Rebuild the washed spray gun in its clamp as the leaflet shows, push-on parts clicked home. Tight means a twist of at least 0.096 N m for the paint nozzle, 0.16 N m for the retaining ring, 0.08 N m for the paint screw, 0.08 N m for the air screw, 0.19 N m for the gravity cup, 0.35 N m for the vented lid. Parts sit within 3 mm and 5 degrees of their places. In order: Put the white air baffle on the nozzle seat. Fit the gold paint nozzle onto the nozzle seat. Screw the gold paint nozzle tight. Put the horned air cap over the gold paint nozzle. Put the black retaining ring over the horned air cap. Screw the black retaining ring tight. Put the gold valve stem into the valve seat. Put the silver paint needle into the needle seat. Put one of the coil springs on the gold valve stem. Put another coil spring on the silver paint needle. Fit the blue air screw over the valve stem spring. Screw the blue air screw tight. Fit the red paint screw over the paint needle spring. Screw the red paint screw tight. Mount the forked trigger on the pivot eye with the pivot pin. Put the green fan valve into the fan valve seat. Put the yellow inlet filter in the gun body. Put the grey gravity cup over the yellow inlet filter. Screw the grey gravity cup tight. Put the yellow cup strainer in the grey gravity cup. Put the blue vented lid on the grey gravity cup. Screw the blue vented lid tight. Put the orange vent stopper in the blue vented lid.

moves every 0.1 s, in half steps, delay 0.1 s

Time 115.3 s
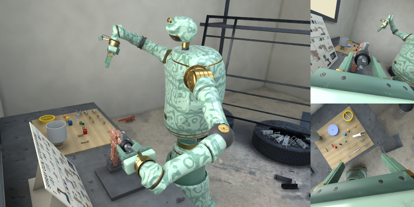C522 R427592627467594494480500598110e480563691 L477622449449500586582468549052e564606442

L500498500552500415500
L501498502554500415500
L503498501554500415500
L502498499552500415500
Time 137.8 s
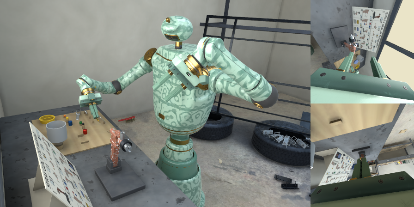C522 R433639529541564436584499554003e441628625 L507570447429571496431430479052e604573460

R539488407e511496422
R540488409498502501500e515492422
R539490416e516490428
R535490425e516490437
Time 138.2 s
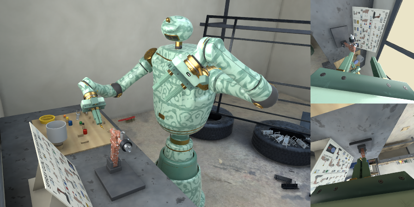C522 R442636509541564435585500553003e444626608 L507570446429571496431430479052e604573460

R528494442e515492451
R520496460e512492467
R510498481
hold
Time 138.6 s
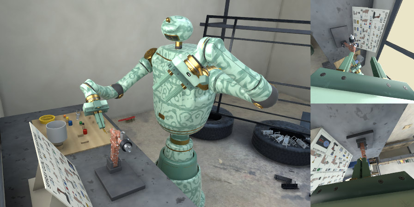C522 R447635500541564435585500553003e446624600 L507570446429571496431430479052e604573460

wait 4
R501500502
hold
hold
R514500484
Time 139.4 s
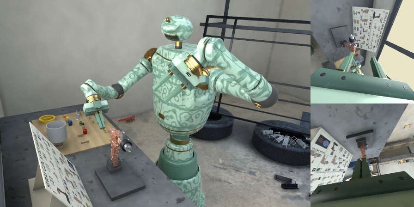C522 R447635500541564435585500553003e446624600 L507570446429571496431430479052e604573460

R526500464
R530498455502500499500
R528498458
R517500477500500500500
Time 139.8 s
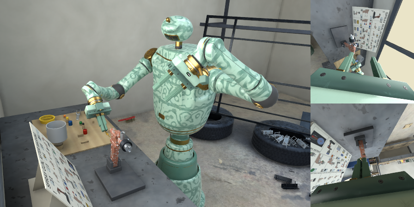C522 R452635492541564436585499553003e449622593 L507570446429571496431430479052e604573460

R504500495
hold
hold
R508498489
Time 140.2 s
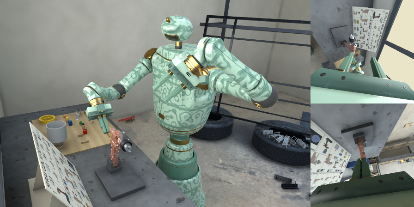C522 R453635490541564435585499553003e450622592 L507570447429571496431430479052e604573460

R514498479
R516498475
R516498478499500498500
R511498483
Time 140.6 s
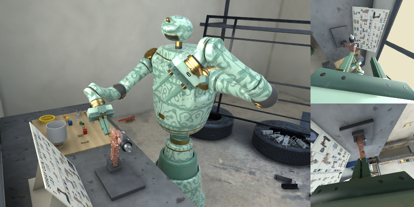C522 R456635486542564436584499553003e452620588 L507570446429571496431430479052e604573460

R508498489
R507498492
R505500493
R504500495
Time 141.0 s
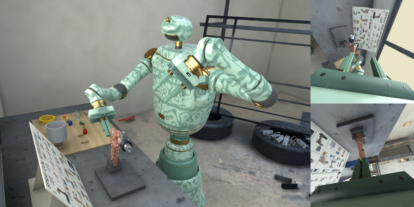C522 R457635483542564435585498553003e453619586 L507570447429571496431430479052e604573460

hold
hold
R501502502
R497504506499500503500
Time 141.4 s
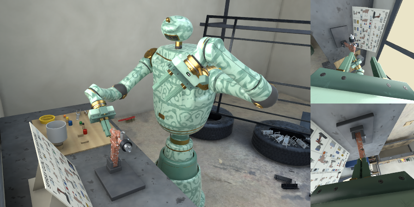C522 R458635483542563435585499553003e453620586 L507570446429571496431430479052e604573460

hold
hold
R502502499
R504500495
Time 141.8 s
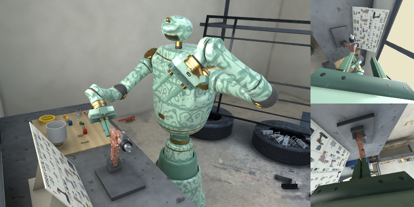C522 R457635483541563434585500553003e453620586 L507570447429571496431430479052e604573460

hold
hold
R504502500
hold
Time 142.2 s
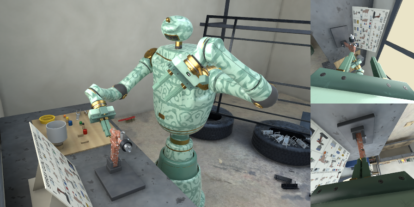C522 R457635483541563434585500553003e453620586 L507570447429571496431430479052e604573460

R503504501
hold
R502504499
hold
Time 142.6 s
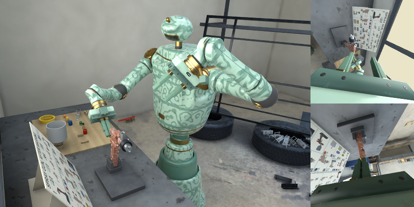C522 R457635483541563434585500553003e453620587 L507570447429571496431430479052e604573460

R501500497
hold
R501498497
R501496497
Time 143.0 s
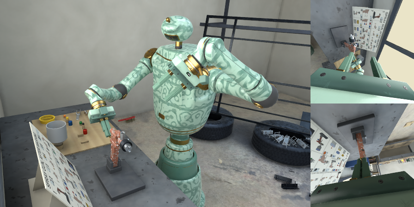C522 R457635483541564435585500553003e453620586 L507570447429571496431430479052e604573460

R502496499
R503496501
R502498504
R502500504
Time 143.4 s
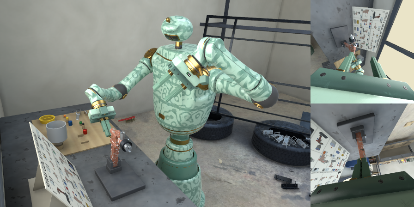C522 R457635483541564435585500553003e453620586 L507570446429571496431430479052e604573460

R504502503
R503502501
hold
hold
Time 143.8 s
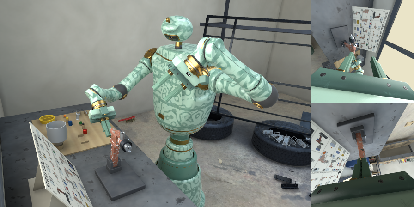C522 R458635483541563434585500553003e453620586 L507570446429571496431430479052e604573460

hold
R510500488
R516498475
R516498478
R510498488
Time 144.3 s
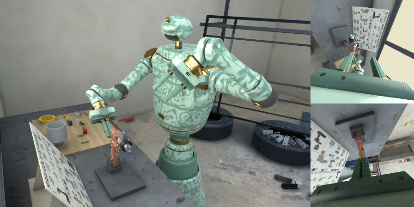C522 R460635480541564435585500553003e454618583 L507570446429571496431430479052e604573460

R505498493
R506498494
R504498495
R504498495499500498500
